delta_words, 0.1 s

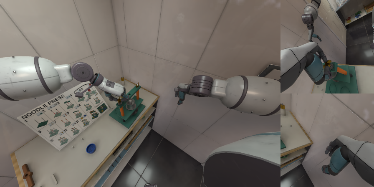R 274 505 440, 0 100 0, 17 0 98, 48, tips 21 23 153, 34 92 154, 10 92 155. L -124 443 375, 7 98 20, -100 6 5, 7, tips 25 -38 133, 27 -75 135, 9 -56 79. Base. Head -15 46. Camera 1539, 0 72 70, 100 0 0

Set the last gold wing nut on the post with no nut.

R right 0 open 1t500500500 L right 1 down 3 near 1 close 7t500496499i501504498m500501500 B500500500
